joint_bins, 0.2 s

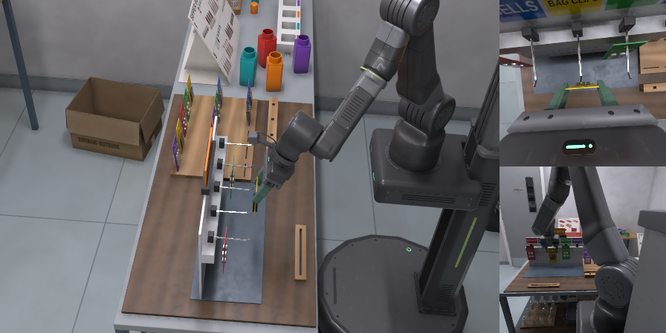R joints -46 35 98 -32 33 71, 507 297 200, 41 1 -91, 2 -100 0, 54. Torso joints 502. Base. Camera 491 1485 1375, 3 -73 -68, -100 -7 4

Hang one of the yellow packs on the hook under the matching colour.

133 134 119 133 129 117 115 128 128 128 128
